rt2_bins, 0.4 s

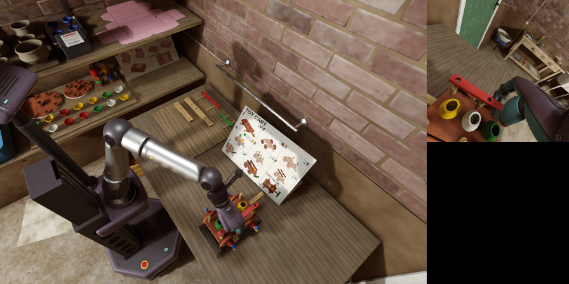R 371 -453 1010, 3 -1 -100, 2 -100 1, 14, tips 15 30 124, 24 59 126, 6 59 125, -10 43 55, -22 42 51. Base. Camera 169 -610 1865, 34 48 -81, 81 -58 -1

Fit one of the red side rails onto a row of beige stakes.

0 128 128 126 129 129 127 254 128 128 128 128 128 128 128 128 128 128 128 128 128 128 128 128 128 128
